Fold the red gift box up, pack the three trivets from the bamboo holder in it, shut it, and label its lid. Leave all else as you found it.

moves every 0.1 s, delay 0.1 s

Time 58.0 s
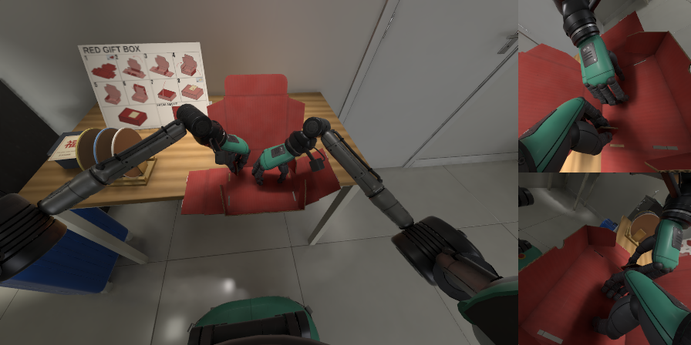C551 R510617338500600501400500494045t515517624i521579625m504576625r487578622l472580609e580585276 L484610344486599507416492446000t515461624i520449624m505448624r487446622l473445609e407567273

Rt500496501 L500512492518496502500t506461477
Ri500500501 L500512493518496502500
Rt501495500 L500514494518497502500
Rt501495500m499502500 L500517496517497502500
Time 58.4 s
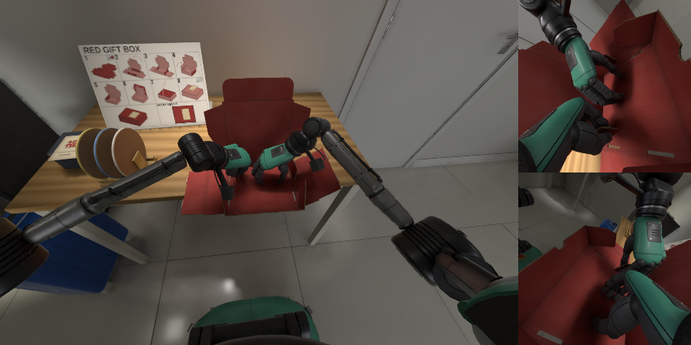C551 R510617338500600501400500494045t515517624i521578626m504576625r487578622l472580609e580585276 L485613341483593532418505443000t514461624i520450624m505448624r487446622l473445609e402572265

L499515498512498501500
Rm499502500
hold
Ri500500501 Ll502504499
